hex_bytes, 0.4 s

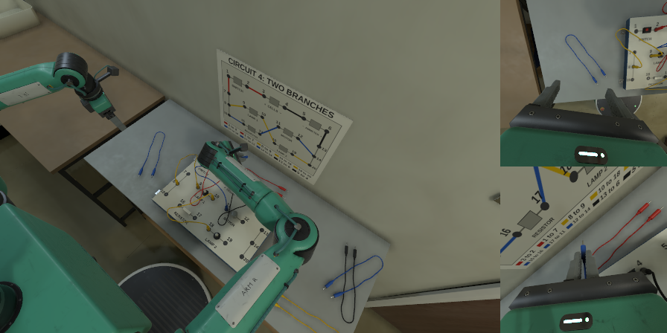R 14 789 538, 48 73 48, 45 26 -86, 10. L -430 643 588, 14 98 11, 61 0 -79, 90. Base. Camera 898, 5 84 53, 100 -6 0

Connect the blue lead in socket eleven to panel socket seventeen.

6A89604AD8E453FC98FFD8008008008008008002DA800800800
